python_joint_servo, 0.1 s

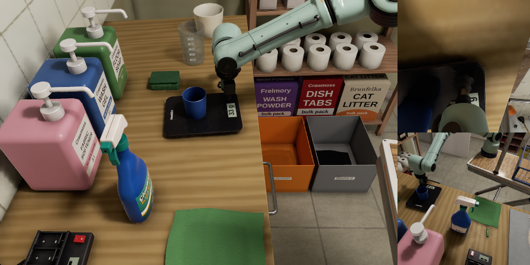R joints -53 72 45 64 -50 62 80, 520 629 910, 0 0 -100, 34 -94 0, 40. Camera -233 498 1560, 67 21 -72, 22 -97 -7
arm.servo_j([-0.934, 1.265, 0.789, 1.111, -0.877, 1.084, 1.396])
arm.gripper.move(0.040)

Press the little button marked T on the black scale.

arm.servo_j([-0.935, 1.273, 0.785, 1.111, -0.878, 1.077, 1.396])
